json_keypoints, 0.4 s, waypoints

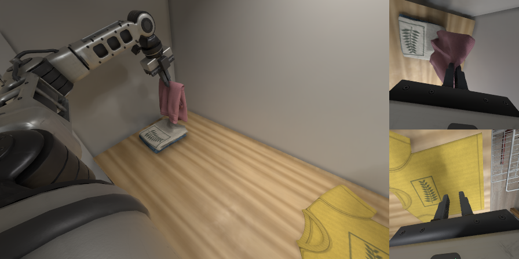R 437 -381 958, 0 0 -100, 2 -100 0, 24. L 465 500 1080, 34 1 -94, 94 -4 34, 5. Base. Head 40 40. Camera 105 55 1302, 59 49 -65, 64 -77 0
{"right": {"points": [437.2, -381.7, 1077.9, 436.6, -359.2, 957.9, 437.6, -403.4, 957.8]}, "left": {"points": [424.3, 499.3, 1192.8, 477.0, 499.6, 1084.3, 453.9, 500.6, 1075.9]}, "base": [0.0, 0.0, 0.000], "head": [0.698, 0.701]}

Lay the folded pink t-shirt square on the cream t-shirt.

{"left": {"points": [455.5, 496.9, 1129.9, 516.8, 497.4, 1026.0, 494.2, 498.5, 1015.7]}, "base": [-0.2, 0.0, 0.000], "head": [0.695, 0.702]}
